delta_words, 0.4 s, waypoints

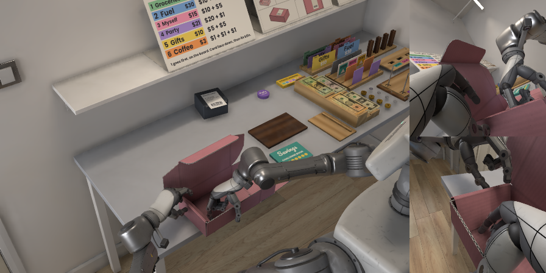R 31 1173 995, 4 93 -36, -96 13 24, 50, tips 11 6 133, 16 97 135, 7 47 80, -11 44 71. L -90 1109 1012, 52 63 57, -30 76 -57, 24, tips 14 -23 134, 17 -79 135, 7 -47 80, -11 -44 71. Base. Camera 1198, -2 63 77, 100 3 0

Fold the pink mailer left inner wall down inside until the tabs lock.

R right 7 down 15 near 2 tipnear 1 tipright 3 close 15t500500500i498488500m500500500r500500500 L right 5 down 4 away 1 tipnear 1 cw 15 tipleft 10 open 1t500499501i500500501m500500500r500500501 B500500500
